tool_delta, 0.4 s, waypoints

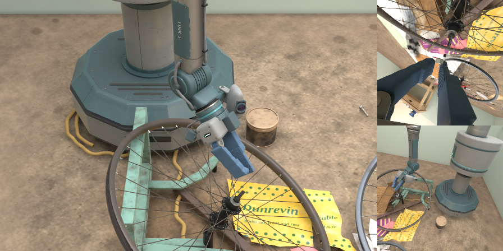R 116 972 901, 51 72 -47, 43 27 86, 14. Camera 1285, -1 68 74, 100 2 0

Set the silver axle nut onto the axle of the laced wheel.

R512514530500500500495
